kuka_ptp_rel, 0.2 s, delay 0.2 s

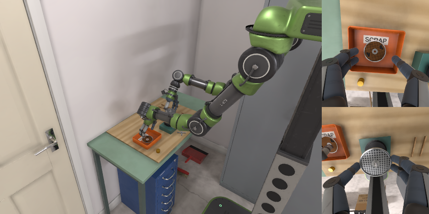R joints -11 24 73 39 -88 103, 606 -45 1010, 0 0 -100, 0 -100 0, 67, tips 0 -42 145, 12 42 146, -12 41 146. L joints 0 22 63 41 -78 78, 643 153 934, 20 0 -98, -1 -100 0, 76, tips 0 47 145, 12 -45 147, -12 -46 146. Torso joints 812. Base. Camera -57 962 1795, 50 -68 -53, -80 -60 2

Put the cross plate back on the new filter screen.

R: PTP_REL {A1 0.00, A2 -0.03, A3 0.05, A4 0.00, A5 -0.01, A6 0.01}
R: GRIP(52.1)
R: SET_thumb({thumb_x 0.0, thumb_y -5.5, thumb_z 1.5})
R: SET_index({index_x 0.0, index_y 4.9, index_z 0.9})
R: SET_middle({middle_x 0.0, middle_y 4.8, middle_z 0.8})
L: PTP_REL {A1 -0.07, A2 -0.62, A3 1.07, A4 0.14, A5 0.05, A6 0.05}
L: GRIP(86.8)
L: SET_thumb({thumb_x 0.0, thumb_y 8.3, thumb_z 0.0})
L: SET_index({index_x 0.0, index_y -8.6, index_z 0.0})
L: SET_middle({middle_x 0.0, middle_y -7.7, middle_z 0.0})
